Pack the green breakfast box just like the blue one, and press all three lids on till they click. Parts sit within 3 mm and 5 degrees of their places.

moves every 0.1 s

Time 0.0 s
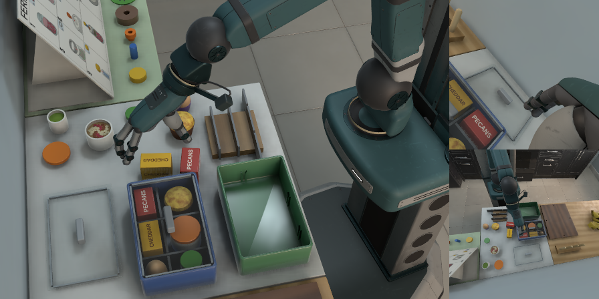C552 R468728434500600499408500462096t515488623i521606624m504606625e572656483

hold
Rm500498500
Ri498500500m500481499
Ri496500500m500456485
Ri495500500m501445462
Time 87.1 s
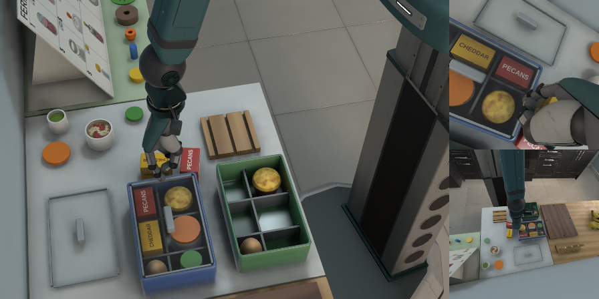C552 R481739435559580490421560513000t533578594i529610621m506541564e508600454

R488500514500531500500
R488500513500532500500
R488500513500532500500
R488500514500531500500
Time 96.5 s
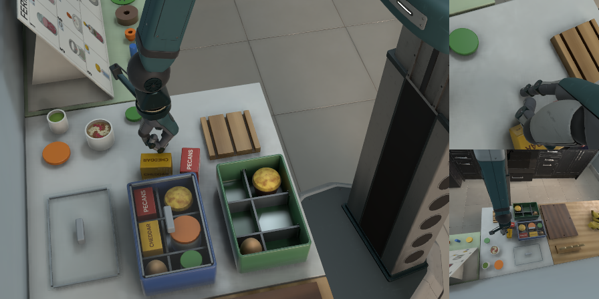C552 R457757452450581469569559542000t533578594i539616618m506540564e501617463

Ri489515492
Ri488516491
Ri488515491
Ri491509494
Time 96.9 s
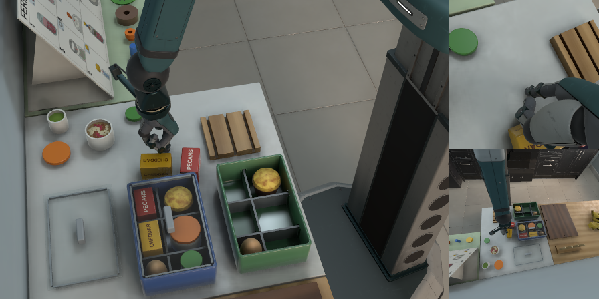C552 R457757452451581469569558542000t533578594i533622616m506540564e501617463

Ri490505497
Ri489503497
Ri489503497
Ri489502497
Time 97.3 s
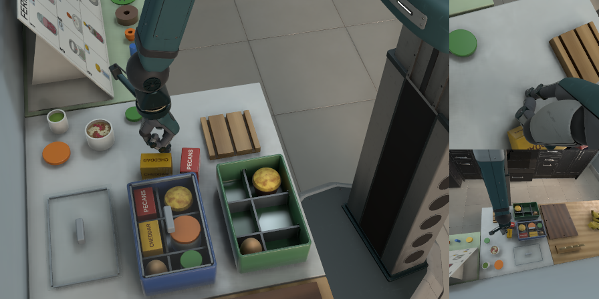C552 R458757453451582469570558543000t533578594i531620617m506540564e501618463

Ri490501498
Ri490500498
Ri490502497
Ri491501499
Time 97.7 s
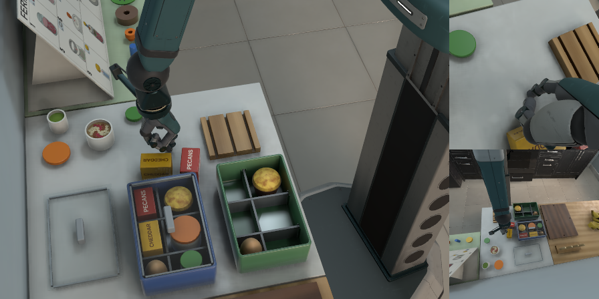C552 R458757453452582469570557543000t533578594i528620615m506540564e501618463

Ri492499500
Ri493498501
R501509497499502504500i493497502
Ri494497503
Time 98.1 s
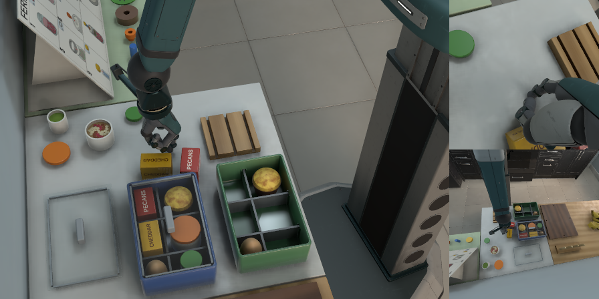C552 R459757453452582469570557542000t533578594i527618616m506540564e501618463

Ri495496503
Ri495496503
R498509497i496496503
Ri496495503
Ri497495503
Ri497495503
Ri497494504
hold
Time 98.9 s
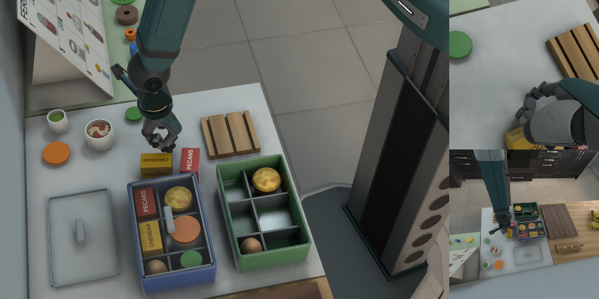C552 R459757453452582470571557542000t533578594i528616619m506540564e501618463

Ri498491504
Ri497488505
Ri498487505
hold
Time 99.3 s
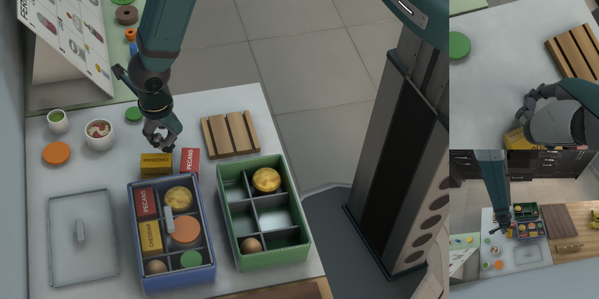C552 R459757453452583470571556542000t533578594i528614620m506540564e501618463

Ri498487504
Ri498487504
hold
hold
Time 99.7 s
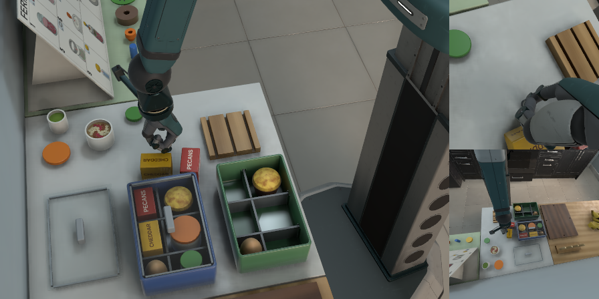C552 R459758453451582470571557542000t533578594i526602624m506540564e501618463

Ri500495502
Ri501499500
Ri501502500
Ri502505499
Ri502505499
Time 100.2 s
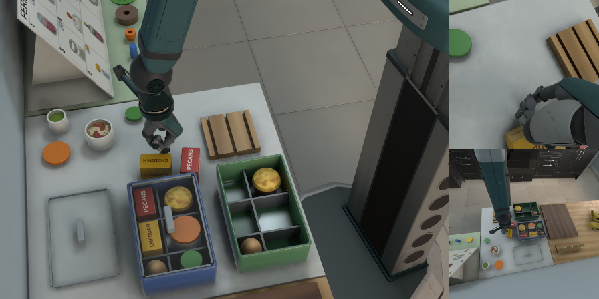C552 R459758452450581470570558541000t533578594i526600625m506540564e501618463

Ri502507498
Ri503509497
Ri503509497
Ri504510497
Ri504510497
Ri504511496m500499500
Ri504512496
Ri505513495
Ri505511496
Ri505512496
Ri505514495m499501500
Ri506514495
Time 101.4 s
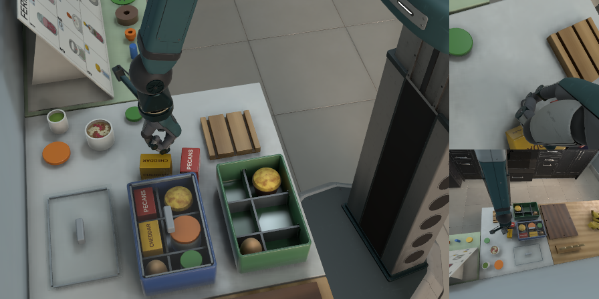C552 R458757452450581470570559541000t533578594i527604624m505540564e501618463

Rm500501500
Ri506514494
Ri506515494
R500501501i507516493
R500488501i507517492
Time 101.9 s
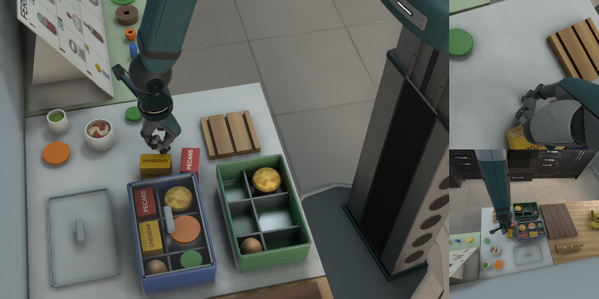C552 R458757452450581470570559541000t533578594i532614620m505541564e501617463

R500474501499498502500i505515492
R500462501499495503500i498498501
R500469501499487504500i495491505
R499487501499478505500i495490505
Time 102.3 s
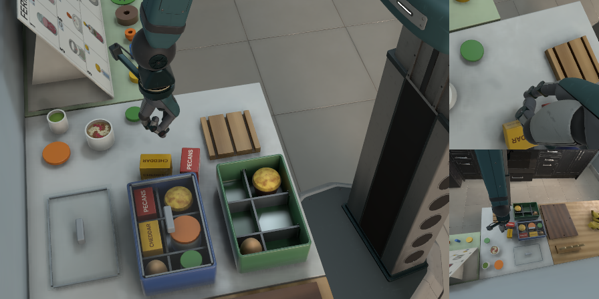C552 R458744452451578461560563550000t533578594i531615620m505541564e503605464

R498500502500472506500i497493503
R498503502500470507500i499497501
R498502502501470508500
R498502502502471508500
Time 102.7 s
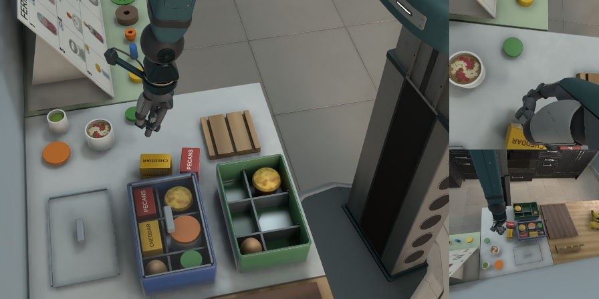C552 R458744452464574443525566570000t533578594i529610621m505541564e503604467

R499502501503471508500
R498502501504471508500
R498502501505471508500
R498501500506471508500
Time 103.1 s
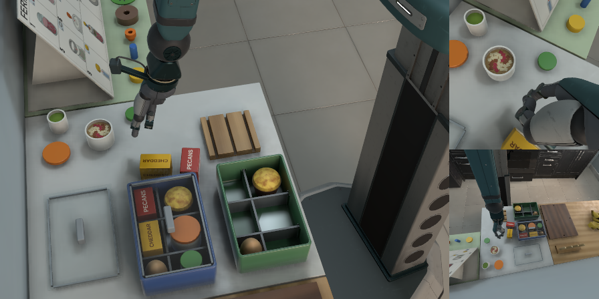C552 R458745452483575436484562577000t533578594i529610621m505541564e502605469

R498501500506471508500
R498501499507471508500
R498501499507472509500
R498501499508472509500
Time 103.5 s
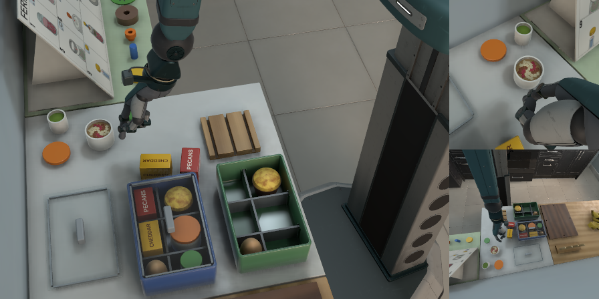C552 R457746452501581441444549567000t533578594i529610621m505541564e501606470

R498501498509472508500
R499501498510472508500
R499501498510473509500
R499501497510473509500
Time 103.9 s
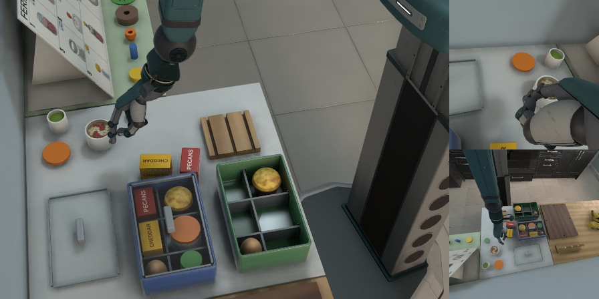C552 R457746452512590457415532543000t533578594i529610621m505541564e501606470

R500501497511473509500
R500501497512473509500
R500501497512474509500
R501501497512474509500
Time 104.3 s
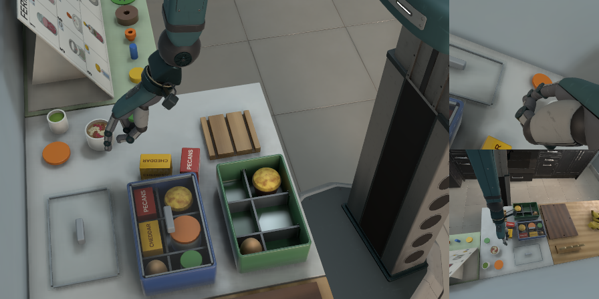C552 R457747452512597479401514509000t533578594i529610621m505541564e501607469

R501501497513474510500
R501501496513474510500
R501501496514475510500
R501501497514475510500
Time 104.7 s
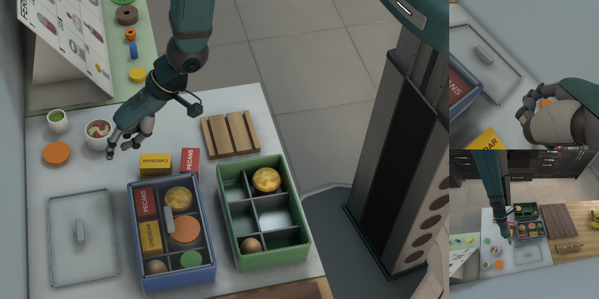C552 R457747451500600503404501471000t533578594i529610621m505541564e502608467

R502502498514477509500
R502502498512481508500
R501502498508488505500
R500501499503495502500
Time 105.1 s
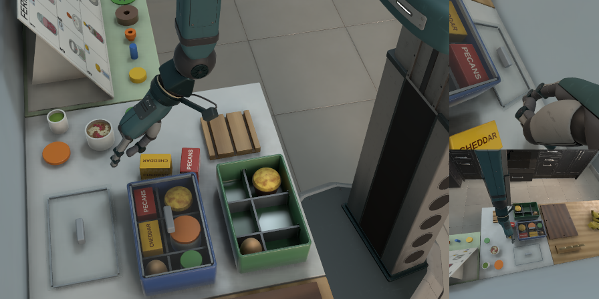C552 R457748451488598517414499449000t533578594i529610621m505541564e502610465

hold
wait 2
Rt500494508i498499501m500500501
Rt497475523i493498502m500500503
Rt490438531i492497502m501502507
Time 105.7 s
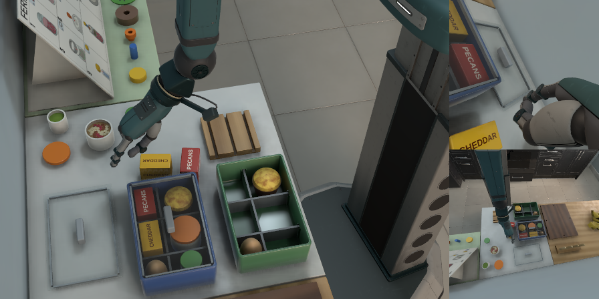C552 R457748451488598517414498449000t532571604i526610622m505541565e502610464

Rt486430523i490495502m501501507
Rt486438507i493497501m501501506
Rt491467498m500502504
Rt495481496
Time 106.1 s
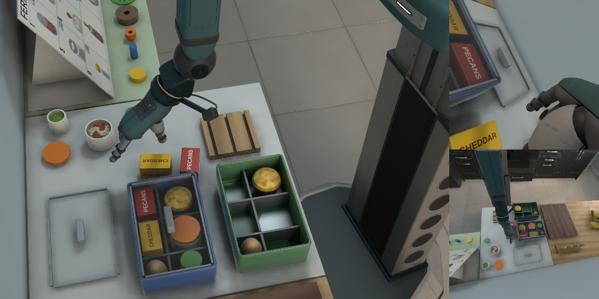C552 R457748451488598517414498449063t517497626i516606624m506542573e502610464

Ri499500500
R501500500499501500500t499504500i499494502
R506500497494507498500t500512501i500488502
R511500495488515496500t500514500i500488501
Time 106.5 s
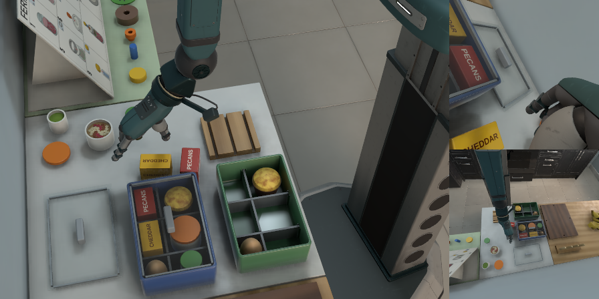C552 R458748451490599514412498453060t515496625i515599626m506544574e502610464

R514500493483520495500t500511500i500489500
R517500492481522494500t500511500i500490500
R516500493483521494500t500512500i500489500
R512500494486517495500t500505500i500489500
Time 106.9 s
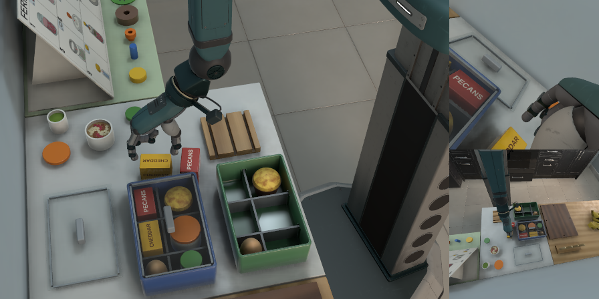C552 R465748447499599490401497484038t515511625i515585626m506544574e502609463

R507501496492509497500t500503500i500496500
Rt500502500i500496500
R501500500
R500499500500500500500t500499500i500499500
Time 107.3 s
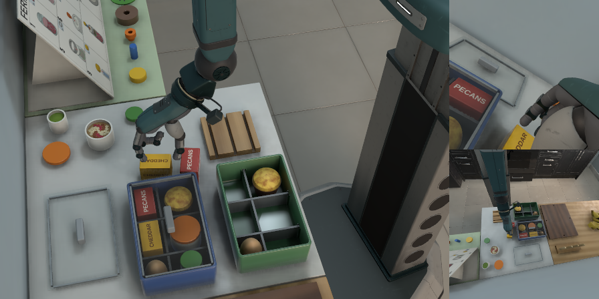C552 R467748445500599483400499492031t515515625i515578626m506544574e502610462

R500501500t500506499i500492499m500500499
R500509500t500504499i500496499m501500500
R500517500t500501500i500501500m500500501
R500517500m500500501
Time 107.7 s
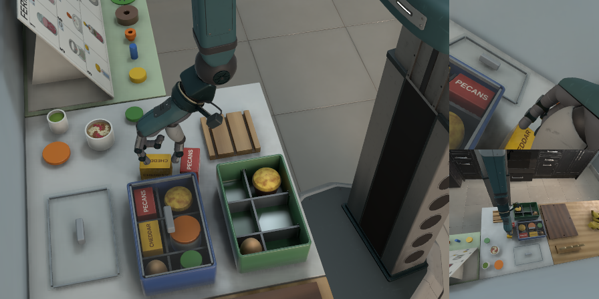C552 R467752445500598483400499492026t515518624i515574625m507544574e502613462

R501513501
R502509501
Ri499504501
hold
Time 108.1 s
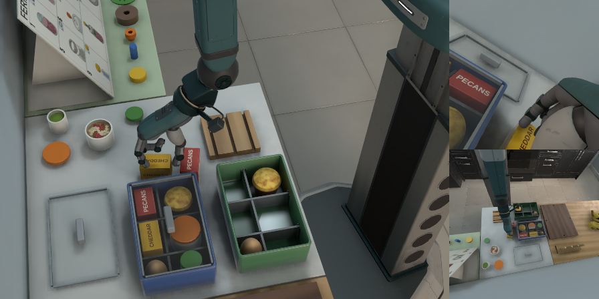C552 R467754445498598482400497492028t515516624i516574625m506544574e501616462

Ri498505501
Rt500506500i499498501
Ri499497501
hold
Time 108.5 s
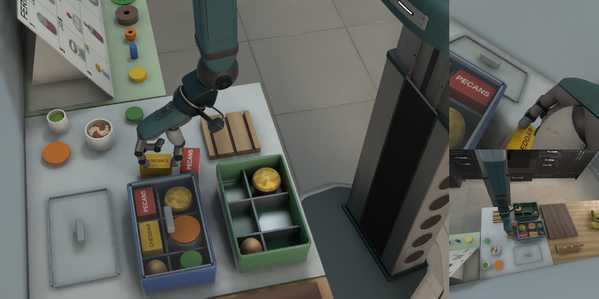C552 R466753445497598482400496492023t515520625i516573625m506544574e501616462

Rt500505500i499496500
Rt500504500i499495500
Rt500505500
Rt500505500
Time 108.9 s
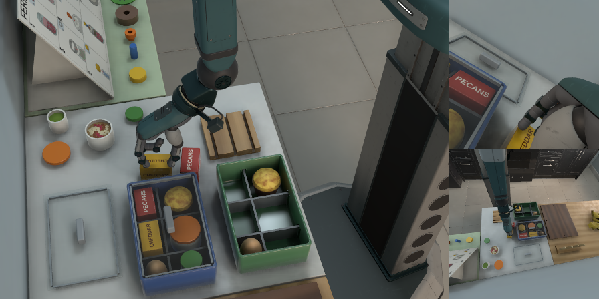C552 R466753445497598482400496492019t515524625i515572626m506544574e501616462

Rt500505500i500495500
Rt500506500i500494500
Rt500506500
Rt500502499i500497499
Rt500506498i501493498m500500498
Rm500500497
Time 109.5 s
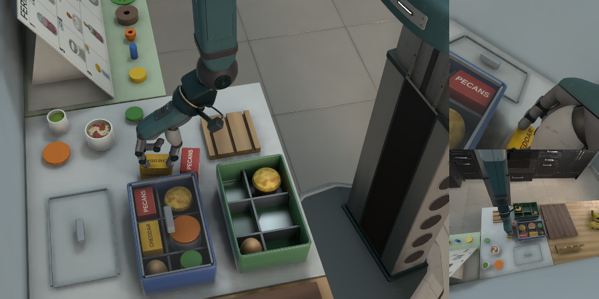C552 R466753445498598482400496492016t516527625i516573625m506544574e501615462

Ri500492499m500500497
R503509500500501498500m500500497
R503509501497504498500
R503510502494508497500m500500497
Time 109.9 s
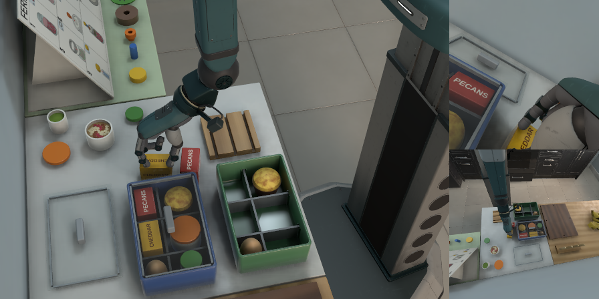C552 R466753445497598479400496496016t515527624i516572625m506544570e501616462

R503510502491511497500
R503510503490513498500
R503510503489513499500
R503510502489513499500
